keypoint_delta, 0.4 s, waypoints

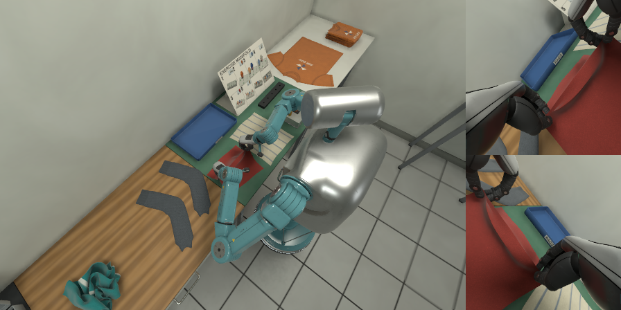R 58 989 589, 3 100 5, -88 0 47, 0, tips 16 39 123, 21 54 125, 4 53 125. L -74 989 430, -4 100 -3, 61 0 -79, 1, tips 16 -40 123, 21 -57 124, 4 -56 124. Base. Camera 1064, -1 87 49, 100 1 0

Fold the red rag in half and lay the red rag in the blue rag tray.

R503438517487502502487499502t500506498i499496498m500498498 L499438512492502516497500509t500496498i500503499m500501500
